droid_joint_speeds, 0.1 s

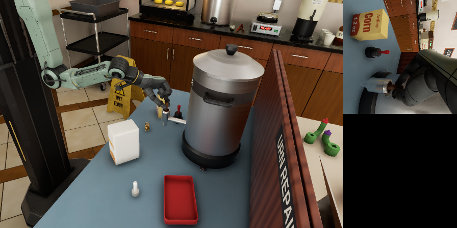R joints -1 0 115 29 -64 -89, 621 91 180, 69 -16 -70, 27 96 5, 0, tips 19 41 148, 22 68 150, 8 52 83, -13 49 74. Torso joints 776. Camera 902 -739 726, -24 79 -56, 94 34 7

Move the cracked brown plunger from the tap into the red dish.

[0.00, 0.00, 0.00, 0.00, 0.00, 0.00, 1.00, 0.000, 0.000, 0.000, 0.000, 0.000, 0.000, 0.000, 0.001, -0.017, 0.000, 0.011, -0.018, 0.000]
